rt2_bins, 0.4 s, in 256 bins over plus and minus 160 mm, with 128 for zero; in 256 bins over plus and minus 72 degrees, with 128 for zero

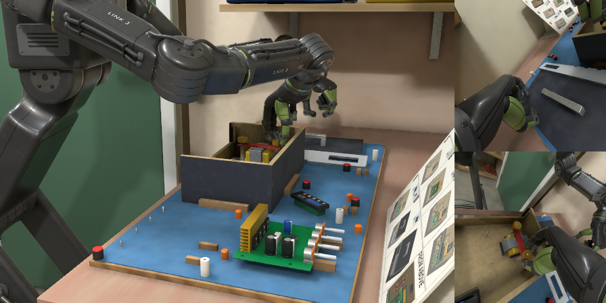R 477 1 92, 0 0 -100, -51 86 0, 19, tips 15 30 124, 24 65 125, 6 63 125, -9 40 66, -21 39 59. L 582 241 85, 13 -12 -98, -75 63 -18, 11, tips 18 -28 106, 18 -66 108, 6 -43 74, -10 -40 66, -22 -39 60. Base. Camera 501 -1087 390, -12 95 -29, 99 12 -1

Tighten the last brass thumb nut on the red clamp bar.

0 127 127 128 127 128 55 253 130 141 124 127 121 126 128 121 125 128 128 124 129 128 125 128 127 128 128 128 128 225 128 128 128 128 128 128 128 128 128 128 128 128 128 128 128 128 128 128
